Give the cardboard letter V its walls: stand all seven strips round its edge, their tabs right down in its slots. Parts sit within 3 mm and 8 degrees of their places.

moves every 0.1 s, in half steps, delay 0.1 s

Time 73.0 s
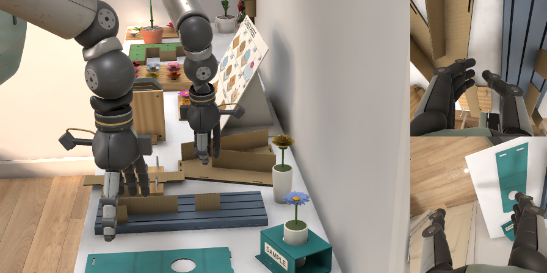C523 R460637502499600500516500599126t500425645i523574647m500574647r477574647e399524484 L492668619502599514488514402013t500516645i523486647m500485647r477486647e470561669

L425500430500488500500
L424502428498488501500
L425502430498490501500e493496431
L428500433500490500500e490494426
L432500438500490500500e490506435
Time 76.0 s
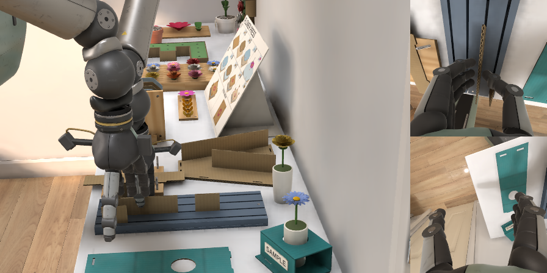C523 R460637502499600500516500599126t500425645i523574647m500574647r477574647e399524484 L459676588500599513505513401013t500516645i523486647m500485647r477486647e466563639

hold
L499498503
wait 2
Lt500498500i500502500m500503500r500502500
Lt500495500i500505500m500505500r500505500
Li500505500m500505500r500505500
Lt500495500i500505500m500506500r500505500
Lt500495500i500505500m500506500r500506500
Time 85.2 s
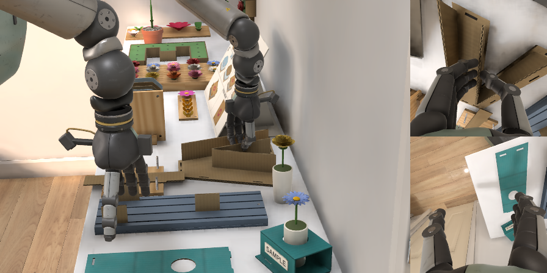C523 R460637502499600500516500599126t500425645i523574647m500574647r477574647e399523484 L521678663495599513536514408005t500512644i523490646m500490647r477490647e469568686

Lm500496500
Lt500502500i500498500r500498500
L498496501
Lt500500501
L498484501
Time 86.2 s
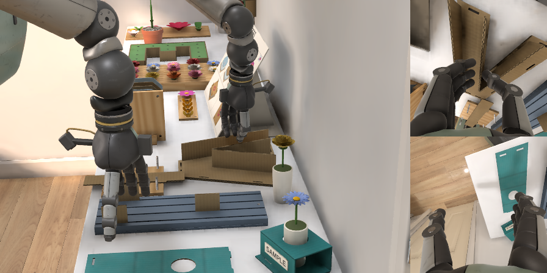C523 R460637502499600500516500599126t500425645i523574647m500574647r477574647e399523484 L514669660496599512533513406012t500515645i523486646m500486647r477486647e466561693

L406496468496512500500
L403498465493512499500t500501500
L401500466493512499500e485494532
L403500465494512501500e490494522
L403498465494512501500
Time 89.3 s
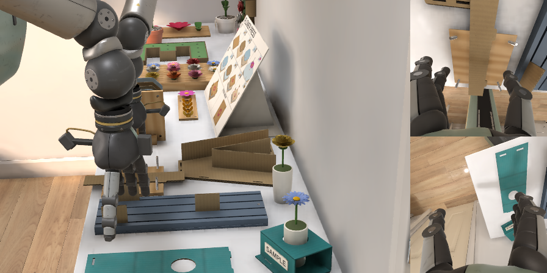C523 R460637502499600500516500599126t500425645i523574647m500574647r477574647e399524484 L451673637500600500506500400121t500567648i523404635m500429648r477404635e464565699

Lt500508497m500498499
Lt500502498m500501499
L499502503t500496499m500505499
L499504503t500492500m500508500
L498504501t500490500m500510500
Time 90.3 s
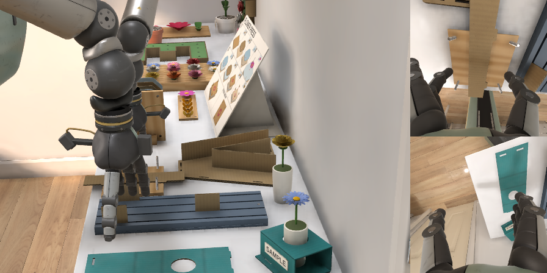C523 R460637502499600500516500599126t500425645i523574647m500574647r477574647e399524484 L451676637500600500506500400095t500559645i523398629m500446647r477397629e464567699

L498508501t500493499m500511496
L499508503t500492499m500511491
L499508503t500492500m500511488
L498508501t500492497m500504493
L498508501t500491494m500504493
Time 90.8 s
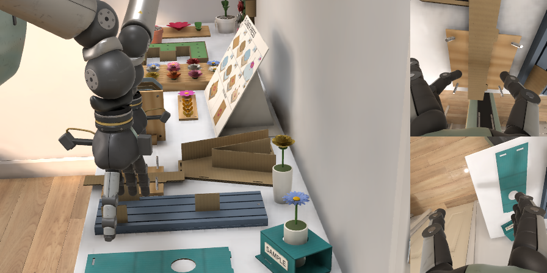C523 R460637502499600500516500599126t500425645i523574647m500574647r477574647e399524484 L451678637500600500506500400070t500550645i523398629m500463639r477397629e464568699

L498506501t500491491
L498504501t500492491
L498504501
L498506501t500497495
Lt500498496
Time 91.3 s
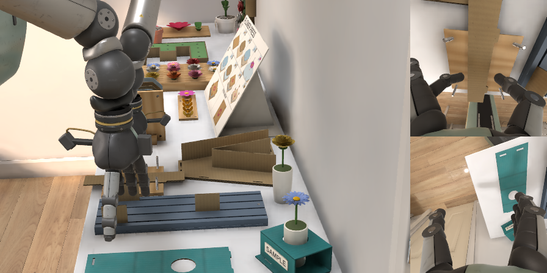C523 R460637502499600500516500599126t500425645i523574647m500574647r477574647e399524484 L451680637500600500506500400052t500536634i523398629m500467632r477397629e464570698

L498502501t500499501m500502500
L498502501t500499503i500503503m500506499r500502502
Lt500500499i500499500m500499500r500501500
Lm500498500
Lt500500497i500499499r500499499
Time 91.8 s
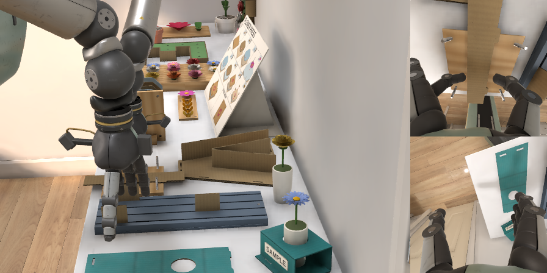C523 R460637502499600500516500599126t500425645i523574647m500574647r477574647e399524484 L451681637500600500506500400048t500535632i523398630m500469632r477399631e464570698

hold
Lr500497498
Lr500496497
L499498503i500498498r500498498
hold
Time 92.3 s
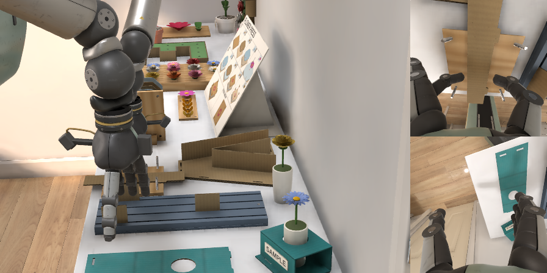C523 R460637502499600500516500599126t500425645i523574647m500574647r477574647e399524484 L451681637500600500506500400050t500535630i523399631m500467632r477398630e464570698

Lr500499499
hold
hold
L499514503
L499530503
L499530503499502498500
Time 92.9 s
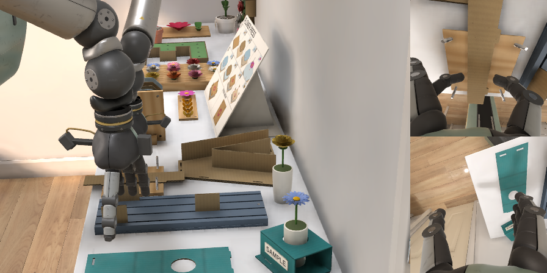C523 R460637502499600500516500599126t500425645i523574647m500574647r477574647e399524484 L451683637500600500506500400050t500535630i523399631m500467632r477399631e464573698

L498522501
L498516501500500500500
L498514501
L498508501
hold
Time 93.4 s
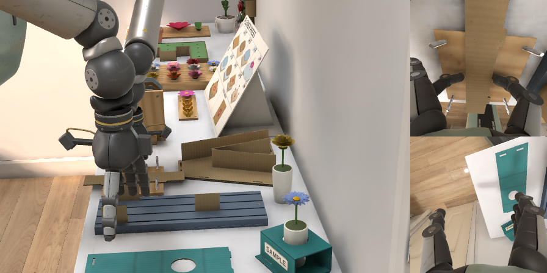C523 R460637502499600500516500599126t500425645i523574647m500574647r477574647e399524484 L451689637500600500505500400050t500535630i523399631m500467632r477399631e465576698

hold
Lt500498499i500498498m500502499
Lt500495499m500505499
hold
Li500498498
Lt500503501m500502500
Lt500498499i500499499m500507499r500499499
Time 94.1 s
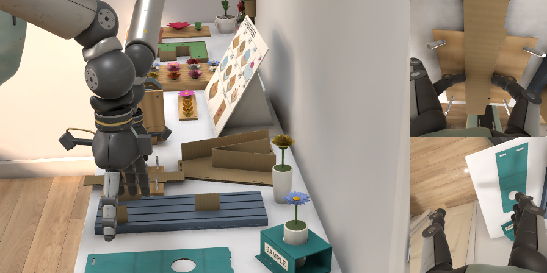C523 R460637502499600500516500599126t500425645i523574647m500574647r477574647e399524484 L451689637500600500505500400043t500531629i523400631m500471631r477399631e465576698

Lt500496498i500502501m500509497r500503502
Li500504504m500508498r500505504
L498498501i500505504r500506505
L498492501i500504503r500503503
L498486501t500496498r500502501
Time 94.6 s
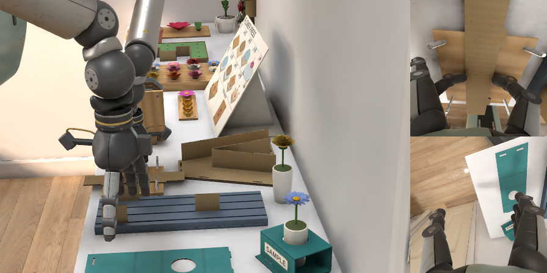C523 R460637502499600500516500599126t500425645i523574647m500574647r477574647e399524484 L451688637500600500505500400043t500532630i523405636m500472631r477407637e465575698

L499484503i500504502m500508497
L498482501i500503502r500503502e503482501
L498478501i500504502r500505503
L498474501i500505503r500505503
L498464501
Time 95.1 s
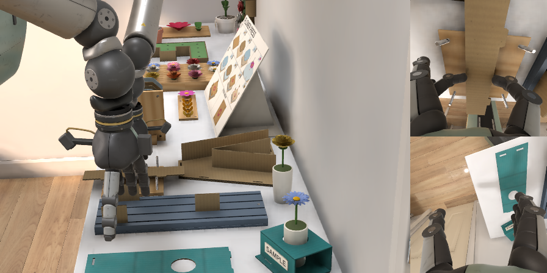C523 R460637502499600500516500599126t500425645i523574647m500574647r477574647e399524484 L452684637500600500505500400043t500532629i523410639m500472631r477410639e465572698

L498456501i500505503r500504502
L499456503
L498464501
L498480501i500502501r500503501
hold
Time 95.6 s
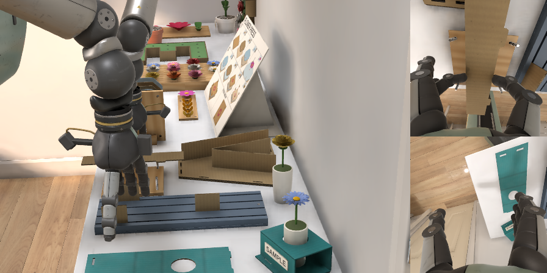C523 R460637502499600500516500599126t500425645i523574647m500574647r477574647e399524484 L451673637500600500505500400043t500532629i523416643m500472631r477416642e464565700

hold
hold
L515498489
L536498476
L554498464497500499500
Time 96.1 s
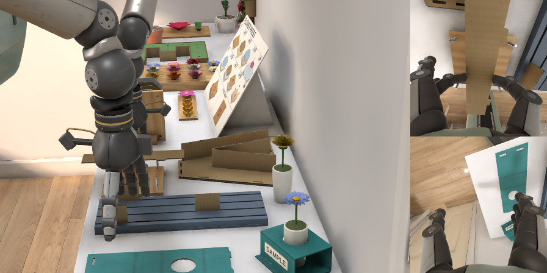C523 R460637503499600500516500599126t500425645i523574647m500574647r477574647e399524484 L454673635500600500505500400043t500532629i523417643m500472631r477418643e465565698

L564500457e512498467
L571500452496500500500e513494460
L572498450
L573498452497500499500
L571500452497500499500
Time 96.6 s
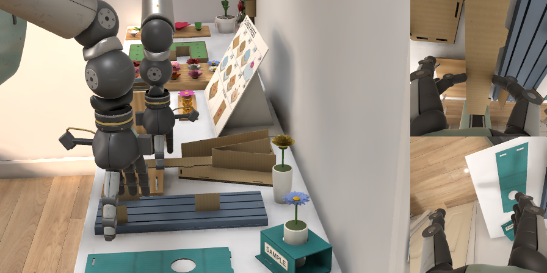C523 R460637502499600500516500599126t500425645i523574647m500574647r477574647e399523484 L473673623500600498505498400043t500532629i523417643m500472631r477418643e468564687

L573498452
L569500453495500498500
L556510463
L539522475
L521532487
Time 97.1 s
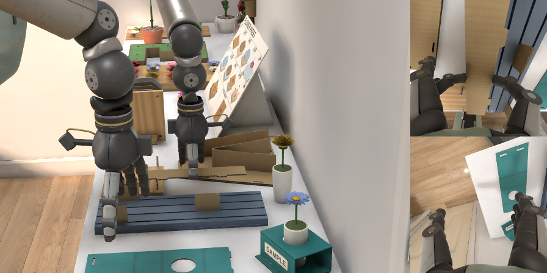C523 R460637502499600500516500599126t500425645i523574647m500574647r477574647e399523484 L491675610500600495505495400043t500532629i523417643m500472631r477418643e470567675

L506534498
L499522503
hold
hold
hold
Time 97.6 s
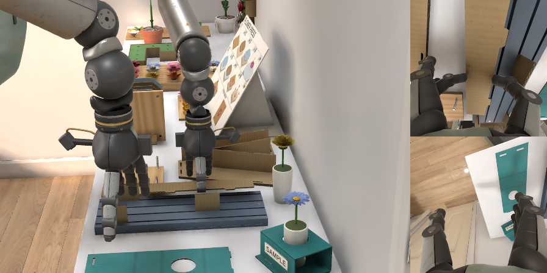C523 R460637502499600500516500599126t500425645i523574647m500574647r477574647e399523484 L492681609500600495505495400043t500532629i523417643m500472631r477418643e470570673

hold
L499510503
L499520503
L498524501
L500522500
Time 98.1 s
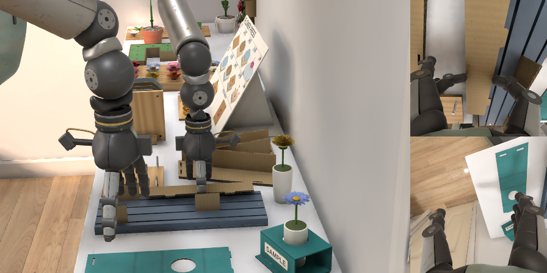C523 R460637502499600500516500599126t500425645i523574647m500574647r477574647e399523484 L493684609500600495505495400043t500532629i523417643m500472631r477418643e471572673

L499514503
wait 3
Lt500498500m500504499
Lt500499500m500501500
Lt500501501m500499500
Lt500501502
Lt500502503m500498500
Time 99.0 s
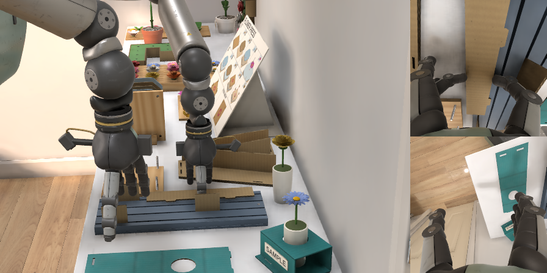C523 R460637502499600500516500599126t500425645i523574647m500574647r477574647e399523484 L493686609500600495505495400044t500533630i523417643m500472631r477418643e470574672

Lt500502503i500496498m500496500r500496498
Lt500502502i500489493m500494502r500489494
Lt500501500i500487491r500487492
Li500488492r500489493
Lt500501499r500492494
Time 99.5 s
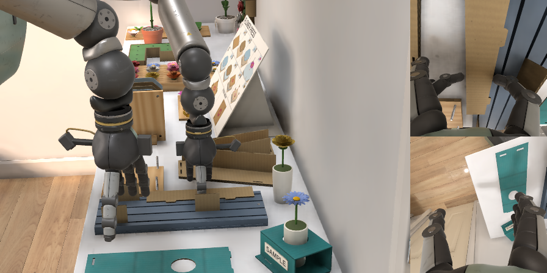C523 R460637502499600500516500599126t500425645i523574647m500574647r477574647e399523484 L493686609501600495505495400052t500535632i523405635m500466633r477406636e470574672

Li500495496r500494495
Lt500500499r500495497
L498492501i500497497r500496497
L498480501r500497498
L499470503i500496496
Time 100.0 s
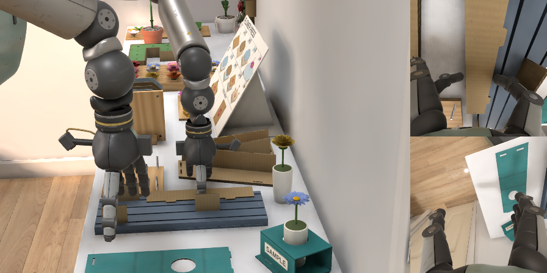C523 R460637502499600500516500599126t500425645i523574647m500574647r477574647e399523484 L493685609501600495505495400052t500535631i523402633m500466633r477398630e471573672

L499464503r500499499
L499456503
L499446503
L499444503r500498498
L498454501r500497497
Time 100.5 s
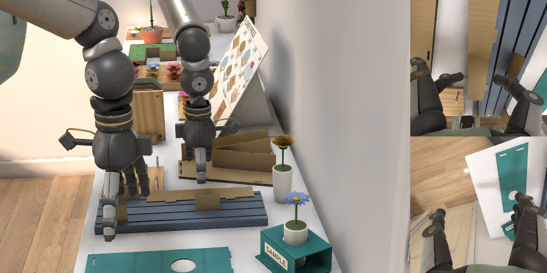C523 R460637502499600500516500599126t500425645i523574647m500574647r477574647e399523484 L493672609501600495505495400052t500535631i523403634m500466633r477400631e470566675

L498470501i500496497
L498486501
hold
Li500496496
hold
Lt500502502i500498498m500499502r500498498
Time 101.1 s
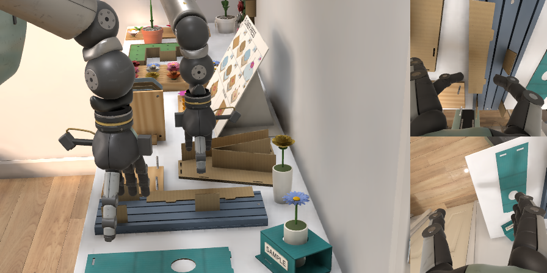C523 R460637502499600500516500599126t500425645i523574647m500574647r477574647e399523484 L493668609500600495505495400052t500535631i523400632m500466633r477400631e470563676

Lt500510509i500504503m500490508r500504503
Lt500524514i500509507m500475513r500511508
Lt500532512i500517510m500468511r500518511
Lt500530505i500519509m500473505r500515508
Lt500519501m500485501
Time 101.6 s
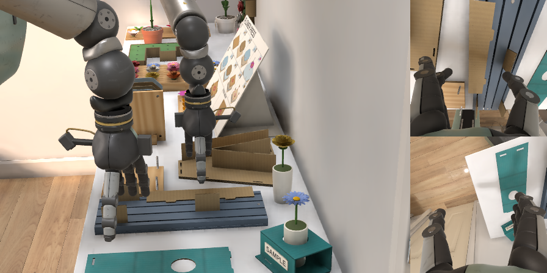C523 R460637502499600500516500599126t500425645i523574647m500574647r477574647e399523484 L493668609500600495505495400116t500566646i523418644m500433647r477419645e470563676

Lt500509499i500508502m500493500
Lr500504501
hold
L499500503498500501500t500497500i500504500m500504500r500507501
L500502504494500501500t500493500i500507500m500508500r500509500
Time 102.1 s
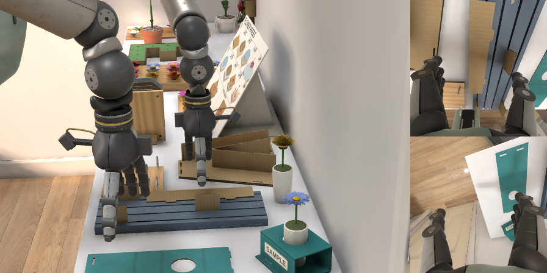C523 R460637502499600500516500599126t500425645i523574647m500574647r477574647e399523484 L493668609500600495505495400126t500575645i523426646m500426647r477425646e470563676

L501504506489500500500t500491500i500510500m500510500r500510500e497502523
L501504508487500499500t500490500i500510500m500510500r500510500
L501504508486500497500t500491500i500510500m500510500r500510500
L501506508486500497500t500493500i500510500m500510500r500511500
L501508506485500500500t500494499i500511500m500510499r500511500
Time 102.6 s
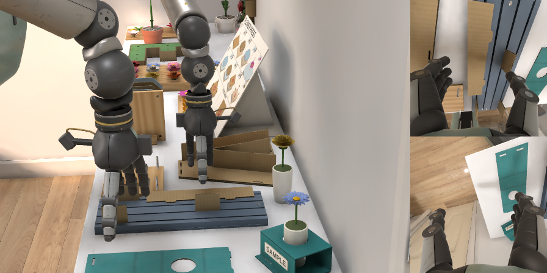C523 R460637502499600500516500599126t500425645i523574647m500574647r477574647e399524484 L494670610501599483505483402101t500561646i523443647m500443647r477443647e469565685

L501508506485500500500t500494499i500512500m500510499r500511500
L502506506485500500500t500493499i500512500m500511500r500511500
L503506507485500500500t500492500i500511500m500511500r500511500
L501508508485500500500t500491500i500511500m500512500r500512500
L501508506484500498500t500490500i500511500m500512500r500512500
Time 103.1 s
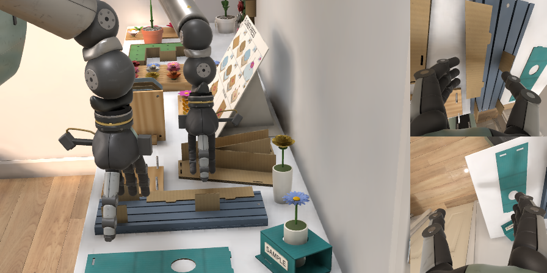C523 R460637502499600500516500599126t500425645i523574647m500574647r477574647e399524484 L495672611501595469505469405075t500552645i523460647m500459646r477459647e466569694

L501506506484500498500t500490500i500511500m500512500r500511500
L501506508487500499500t500490500i500505500m500505500r500505500
L501508508485500500500t500490500i500505500m500505500r500505500
L502506506485500500500t500490500
L502508506485498500500t500493500i500501500m500501500r500501500
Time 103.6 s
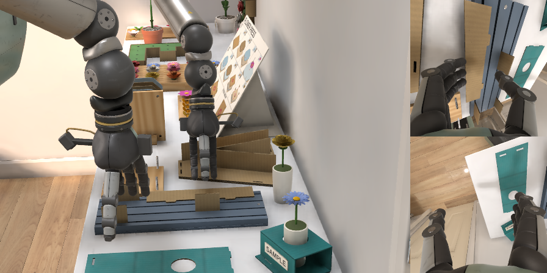C523 R460637502499600500516500599126t500425645i523574647m500574647r477574647e399524484 L496674612502591458504458410053t500540645i523469647m500469647r477469647e463573702

L502506506484498498500t500495499i500504499m500504499r500504499
L501506508484500498500t500499500i500501500m500501500r500501500
L501506506487500499500t500496500
L502508506487500499500t500495499i500501500m500501500r500501500
L502508506487500499500t500489498i500505499m500505499r500505499
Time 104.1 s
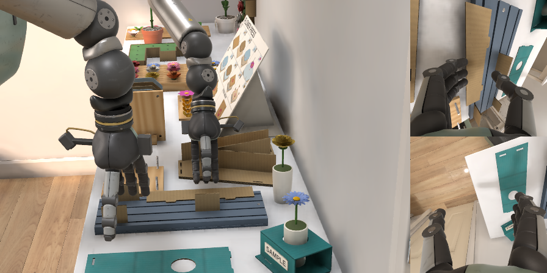C523 R460637502499600500516500599126t500425645i523574647m500574647r477574647e399524484 L497677614503583445505445417044t500532645i523472647m500471646r477472647e459579709

L502504506487500499500t500498500i500499500m500499500r500499500
L500504504488500498500
L499502503493500499500t500503501
hold
hold
